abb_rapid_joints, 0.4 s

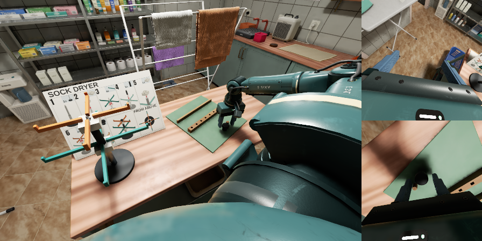R joints 96 96 -121 94 -93 65 -151, 307 -566 48, -1 0 -100, 51 86 -1, 53. L joints 59 122 -53 138 -108 44 47, 375 444 327, 76 14 -63, 18 -98 0, 110. Torso joints 470. Base. Head -43 44. Camera 89 -57 553, 53 -50 -69, -69 -73 0
T_ROB_R: MoveAbsJ [96.4,95.8,-121.4,93.8,-92.7,65.4,-150.6], vmax, fine, tool0;
T_ROB_R: g_MoveTo 53.1;
T_ROB_L: MoveAbsJ [58.5,121.5,-53.3,137.6,-107.5,43.6,47.1], vmax, fine, tool0;
T_ROB_L: g_MoveTo 110.0;
Set_torso [470.4];
Set_base [0.0,0.0,0.0];
Set_head [-43.5,43.5];

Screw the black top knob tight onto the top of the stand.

T_ROB_R: MoveAbsJ [95.3,95.0,-122.5,92.9,-92.2,63.1,-150.7], vmax, fine, tool0;
Set_base [0.1,0.0,0.0];
